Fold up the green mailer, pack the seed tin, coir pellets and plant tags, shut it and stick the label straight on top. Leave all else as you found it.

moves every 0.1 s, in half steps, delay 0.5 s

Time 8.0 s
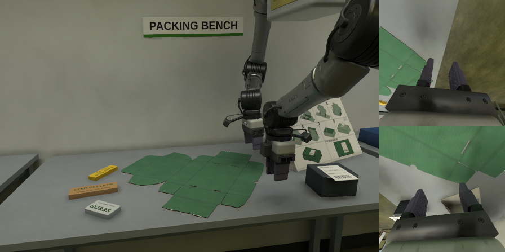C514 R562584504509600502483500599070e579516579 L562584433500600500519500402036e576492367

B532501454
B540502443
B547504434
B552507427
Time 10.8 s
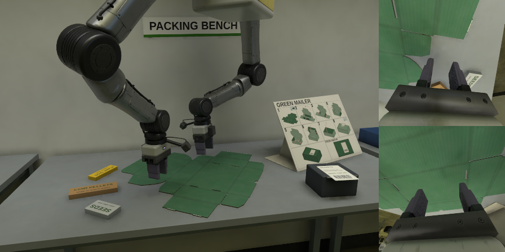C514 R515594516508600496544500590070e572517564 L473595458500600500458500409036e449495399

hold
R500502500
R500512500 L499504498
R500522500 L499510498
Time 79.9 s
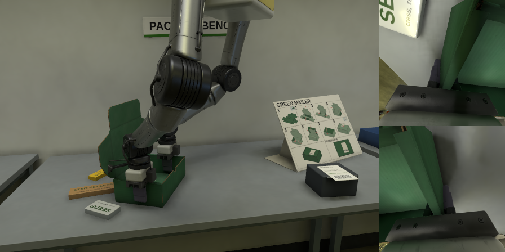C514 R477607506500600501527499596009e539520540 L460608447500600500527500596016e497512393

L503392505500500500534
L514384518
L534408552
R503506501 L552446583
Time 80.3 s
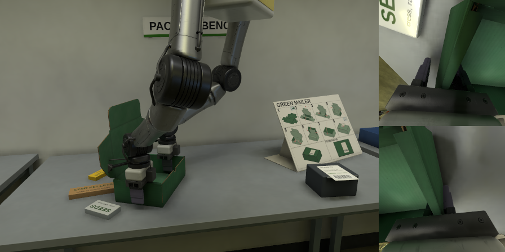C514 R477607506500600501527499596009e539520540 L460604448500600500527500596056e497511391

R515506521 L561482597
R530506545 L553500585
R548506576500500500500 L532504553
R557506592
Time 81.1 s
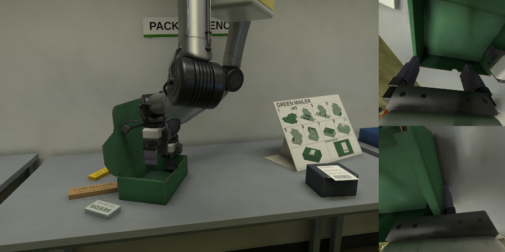C514 R480607511500600500527500596009e542521543 L473581468500600500527500596090e503513394

hold
hold
hold
B502501494
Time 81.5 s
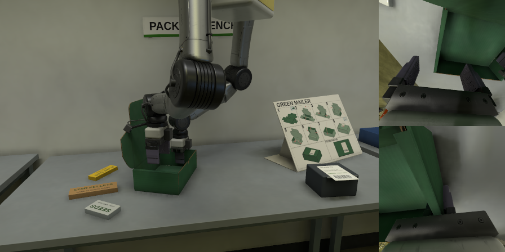C514 R489607526500600500527500596009e553520555 L473581469500600500527500596090e504514396

B505503482
B508506468
B510508456
B513510445
B515513435
R502506503 B516516428
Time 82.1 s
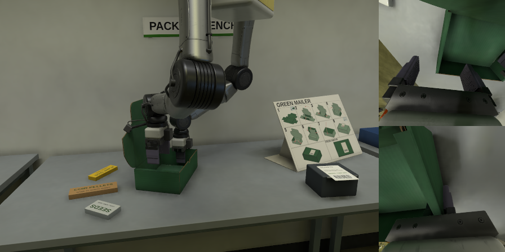C514 R490607527500600500527500596009e554520556 L473581469500600500527500596090e504514396

B517517424
B517518421
B515519421
B513520423
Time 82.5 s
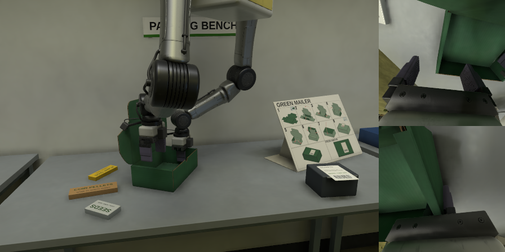C514 R491607532500600500538500592009e558520553 L467581476500600500538500592090e489514400

B512519427
B510518434
B507516443
B505513454
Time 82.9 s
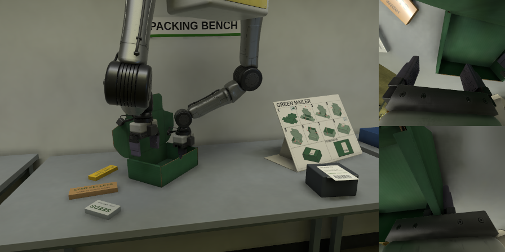C514 R493607539500600500557500582009e564520545 L458581489500600500557500582090e463514410

B504509466
B502506479
hold
hold
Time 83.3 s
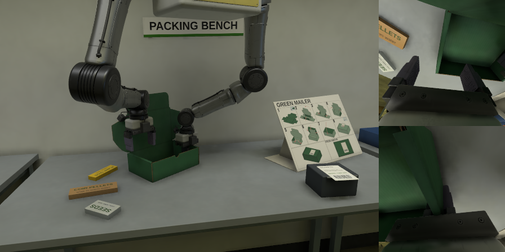C514 R497607543500600500573500568009e567520534 L452581502500600500573500568090e440514424

hold
hold
R501500498500500500500 L499500493
L491502463
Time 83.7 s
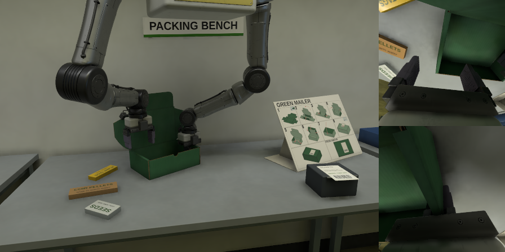C514 R499607544500600500580500560009e568520527 L450581508500600500580500560090e430514431

L482502430
R498500499 L473502406500496500500
L471504396500492500500
L470506385500484500500
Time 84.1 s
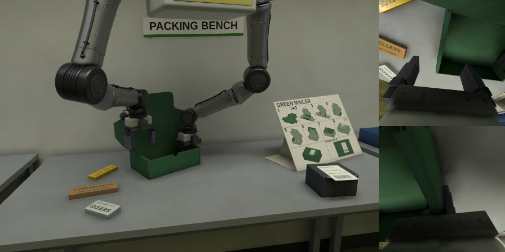C514 R499607544500600500580500560009e568520527 L450581508500600500580500560090e430514431

L466510374500474500500
L464520369500470500500
L464530369500468500500
L466534370500468500500e498436437
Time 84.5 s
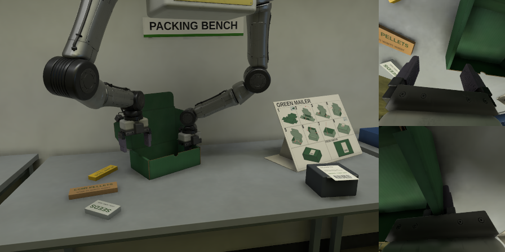C514 R499607544500600500580500560009e568520527 L447581496500600500580500560090e427508421

L466534374500470500500
L469542391499474502500
L478556415499476502500
L490572451500482500500
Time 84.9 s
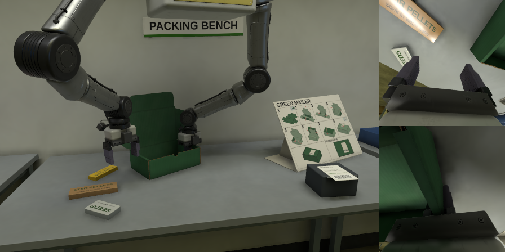C514 R499607544500600500580500560009e568520527 L440584470501600500569499572090e424495402

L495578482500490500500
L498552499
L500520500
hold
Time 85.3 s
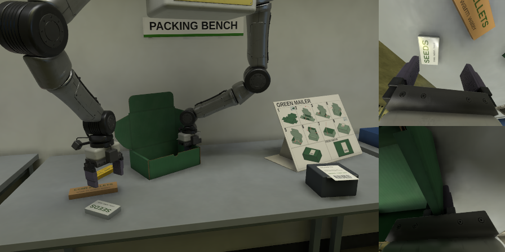C514 R499607544500600500580500560009e568520527 L433591445500600500552500585090e425483391

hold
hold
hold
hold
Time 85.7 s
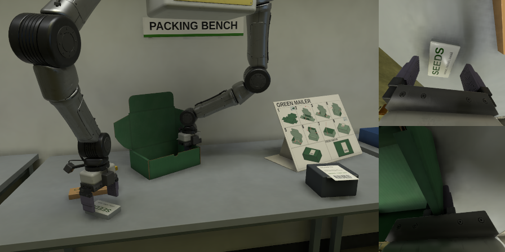C514 R499607544500600500580500560009e568520527 L432605438500600501544499590090e430489395

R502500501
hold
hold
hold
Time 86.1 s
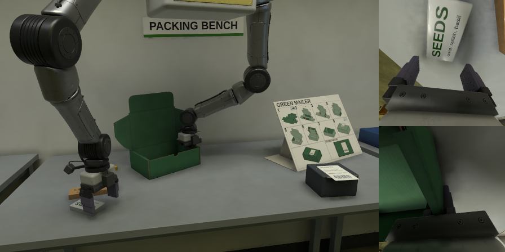C514 R499607544500600500580500560009e568520527 L431605438500600500544500590090e430490395

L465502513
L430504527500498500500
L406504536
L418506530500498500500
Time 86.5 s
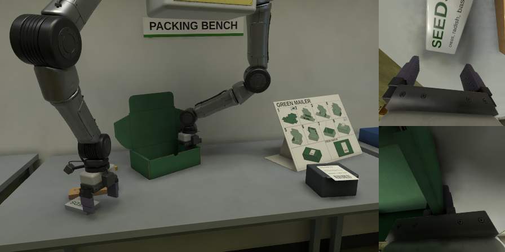C514 R499607544500600500580500560009e568520527 L431605438500600500544500590090e430490395

L450514519
L481520507
L502516501
hold
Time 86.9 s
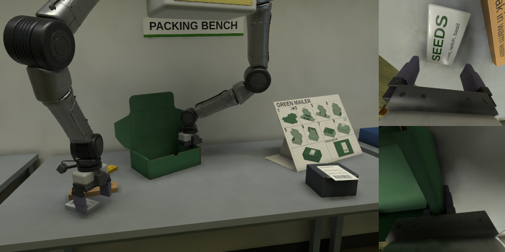C514 R499607544500600500580500560009e568520527 L422606442500600500544500590090e425490397

hold
hold
L499504497500500500465
L499510497
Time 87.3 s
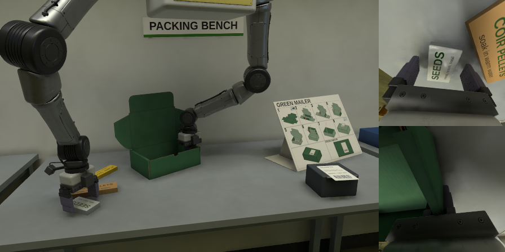C514 R499607544500600500580500560009e568520527 L413609445500600500543500590090e418492403

L499510497
L498506499
L500502500
hold
hold
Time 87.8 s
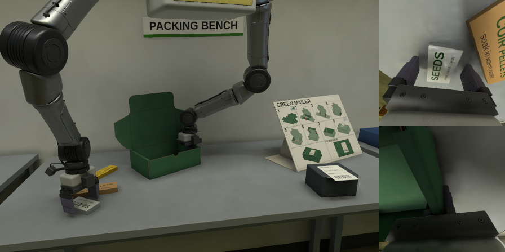C514 R499607544500600500580500560009e568520527 L413609445500600500543500590090e418493403

L500500500498500499496
hold
hold
L500466500
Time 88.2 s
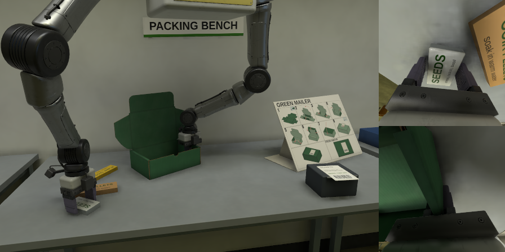C514 R499607544500600500580500560009e568520527 L413611444500600500543500590062e418494404

L499432502
L497414507500506500500e466442464
R498500499 L498416523502516501500e457448478
L500430553502534501500
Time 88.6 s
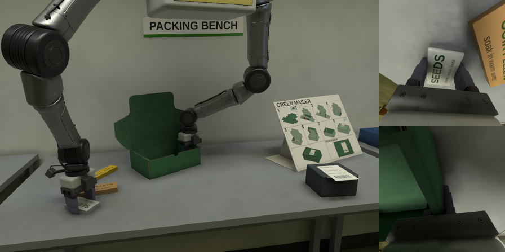C514 R499607544500600500580500560009e568520527 L413611445500600500543500590058e418494404

L499448579500550500500
L500470601500560500500
L501482613500566500500
L511488620500570500500
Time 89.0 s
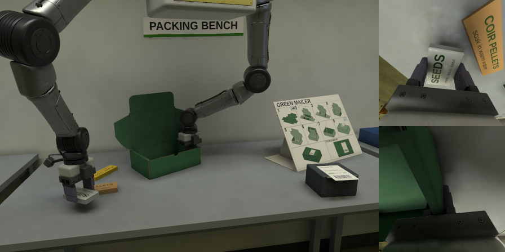C514 R499607544500600500580500560009e568520527 L413600445500600499544500590058e415486399

L525486617500572500500
L562478595499574497500
L596470569499578497500
L616476558500580500500
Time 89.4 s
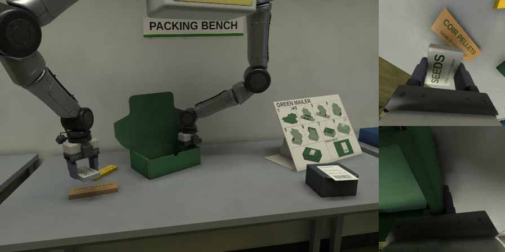C514 R499607544500600500580500560009e568520527 L413588462500600500574500567058e402485407

L620486564500580500500
L613492579501578498500
L602492589501578498500
L592492596500576500500
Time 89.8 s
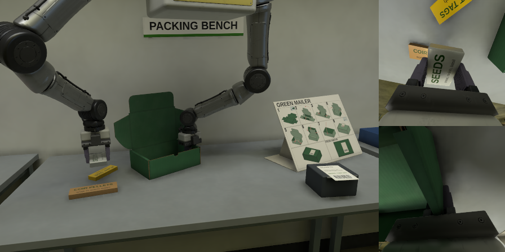C514 R499607544500600500580500560009e568520527 L419585483500600500596500527058e399492419

L585492597500572500500
L578496593500560500500
L569506585500546500500
L550538563500526500500
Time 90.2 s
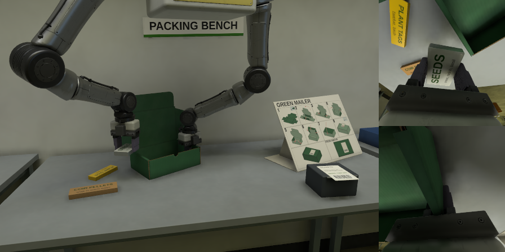C514 R499607544500600500580500560009e568520527 L443581496500600500595500470058e405503432

L529568538
L512586512
L504590502501500498500
L499588497
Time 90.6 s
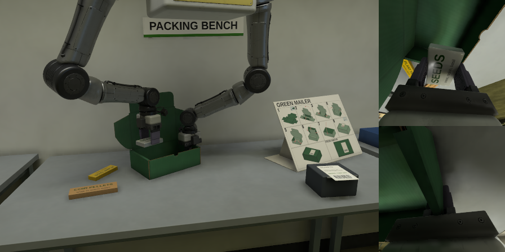C514 R499607544500600500580500560009e568520527 L461580516500600500568500427058e412512454

L498580499
L500556500
L500530500
L498512499
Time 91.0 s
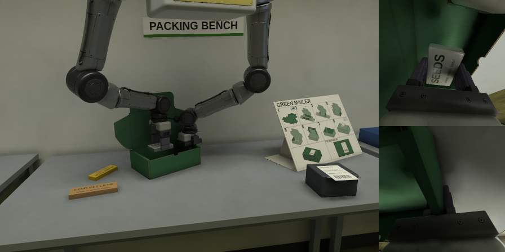C514 R499607544500600500580500560009e568520527 L469592525500600500559500420058e422517466

hold
L500502500
hold
hold
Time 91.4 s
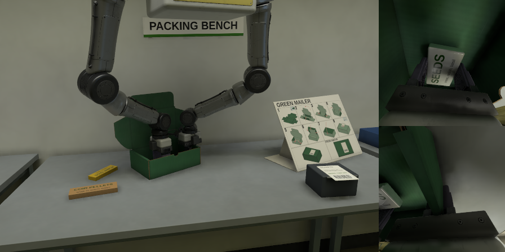C514 R499607544500600500580500560009e568520527 L469608525500600500559500419058e428518469

R498500499 L500500500500500500527
R497500497
R495500496 L500498500
L500492500
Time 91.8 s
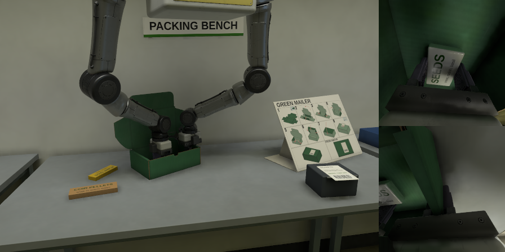C514 R499607544500600500580500560009e568520527 L469610525500600500559500419058e429519469

L500464500
L498436499
L496418498e457486483
L494412495
L485412484
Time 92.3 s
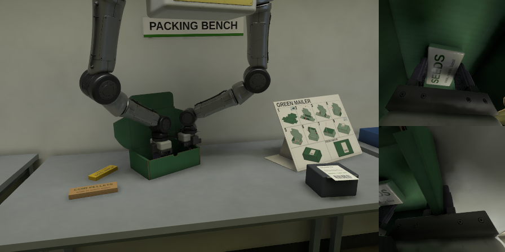C514 R499607543500600500580500560009e568520527 L469610525500600500559500419062e429519469

L472420470
R500500500 L451440449499502502500
L434460432500504500500
L421484417498508499500
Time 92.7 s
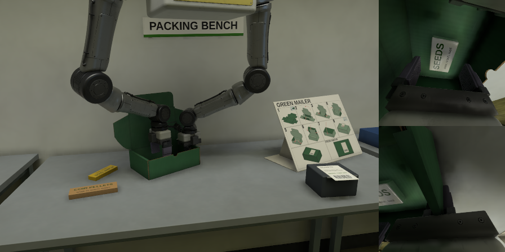C514 R499607543500600500580500560009e568520527 L468596525500600500559500419085e424517466

L414498414498510499500
L407506415500510500500
L396508419500510500500
L385508429500512500500
